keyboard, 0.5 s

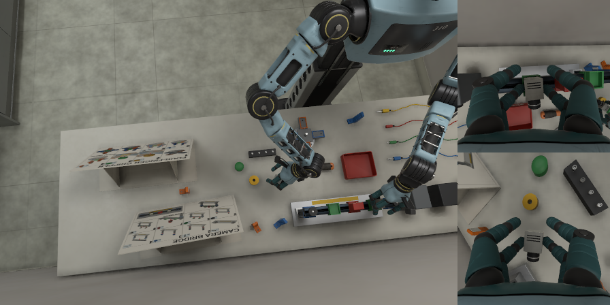R 197 1218 192, -46 89 -5, 43 27 86, 38, tips 19 -27 131, 19 27 131, -19 21 131, -19 -20 131. L 542 1075 64, -11 89 -45, -99 -14 -4, 39, tips 18 28 131, 19 -27 131, -19 -23 131, -19 22 131. Base. Camera 1315, 1 97 24, 100 -1 0

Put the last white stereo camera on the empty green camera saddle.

R> d39 r40 s19 k23 e45 l14 L> d3 r30 w8 z5 index 0 -2 0 middle 0 -7 0 ring 0 6 0
